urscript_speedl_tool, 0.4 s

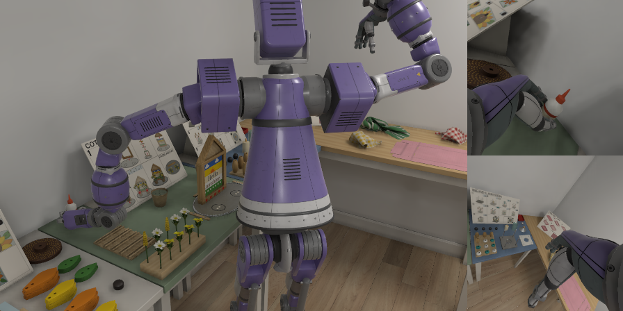R 471 210 1501, 0 100 0, -15 0 99, 96, tips 15 -12 123, 21 106 124, 4 106 125, -13 107 122. L -575 753 1260, -47 36 81, 87 2 49, 35, tips 17 -20 126, 21 -70 127, 3 -70 127, -10 -40 66. Base. Camera 799, 0 39 92, 100 0 0

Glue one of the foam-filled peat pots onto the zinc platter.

speedl(in_tool([0.000, 0.000, 0.000, 0.00, 0.00, 0.00]), a=5) # right
rq_move(0) # right
set_thumb([0.000, 0.000, 0.000]) # right
set_index([0.000, 0.000, 0.000]) # right
set_middle([0.000, 0.000, 0.000]) # right
set_ring([0.000, 0.000, 0.000]) # right
speedl(in_tool([0.007, -0.001, -0.022, 0.00, 0.00, 0.00]), a=5) # left
rq_move(108) # left
set_thumb([-0.003, 0.023, -0.001]) # left
set_index([0.006, -0.028, -0.003]) # left
set_middle([0.005, -0.031, -0.003]) # left
set_ring([0.000, 0.000, 0.000]) # left
set_base([0.000, 0.000, 0.000])
